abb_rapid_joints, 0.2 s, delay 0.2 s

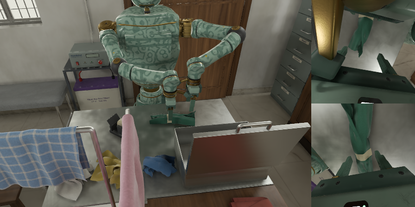R joints 79 -11 -81 58 102 -110 12, 500 100 54, 0 0 -100, 100 1 0, 68. L joints 108 47 -113 110 109 -77 -5, 483 206 98, 9 -8 -99, -100 0 -9, 90. Torso joints 291. Base. Camera 1381 25 769, -81 0 -59, 3 100 -3
T_ROB_R: MoveAbsJ [79.4,-11.0,-80.6,57.5,102.0,-110.2,12.2], vmax, fine, tool0;
T_ROB_R: g_MoveTo 67.6;
T_ROB_L: MoveAbsJ [107.9,47.0,-113.2,110.1,109.1,-77.3,-5.4], vmax, fine, tool0;
T_ROB_L: g_MoveTo 89.8;
Set_torso [291.1];
Set_base [0.0,0.0,0.0];

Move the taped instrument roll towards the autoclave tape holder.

T_ROB_R: MoveAbsJ [76.3,-12.0,-81.4,54.3,97.3,-105.8,8.3], vmax, fine, tool0;
